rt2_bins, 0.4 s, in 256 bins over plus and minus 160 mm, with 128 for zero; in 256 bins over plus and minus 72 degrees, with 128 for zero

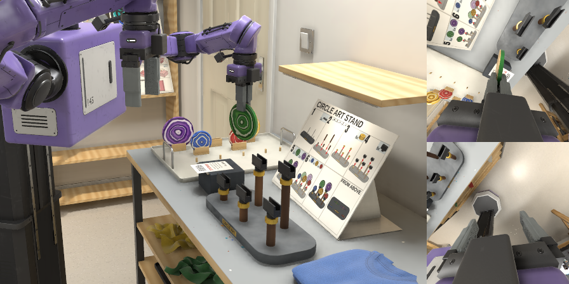R 336 -255 430, 0 0 -100, 0 -100 0, 94. L 433 294 280, 0 0 -100, -58 -81 0, 9. Base. Camera 707 -1243 665, -22 93 -30, 97 23 0

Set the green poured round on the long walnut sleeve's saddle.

0 128 128 128 128 128 128 0 165 66 139 128 128 104 255 128 128 128
